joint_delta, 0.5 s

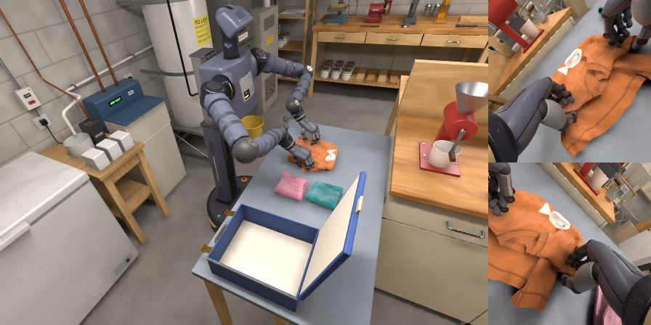R joints 73 40 -112 124 15 -70 96, 449 -97 16, 8 2 -100, 98 17 9, 23, tips 15 29 123, 21 67 125, 4 68 125, -13 65 122, -28 67 109. L joints 60 44 -98 128 12 -75 85, 425 95 19, 8 -1 -100, -97 21 -8, 20, tips 16 -31 123, 21 -65 125, 4 -67 124, -13 -65 122, -28 -66 109. Torso joints 692. Base. Camera 678 -1046 854, -39 66 -64, 89 45 -9

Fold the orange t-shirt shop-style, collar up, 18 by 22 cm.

R496497500494492500500490t500506499i500494499m500496500r500496500l500496500 L498500501496492505502492t500496500i500504500m500503500r500504499l500504500 B500500500
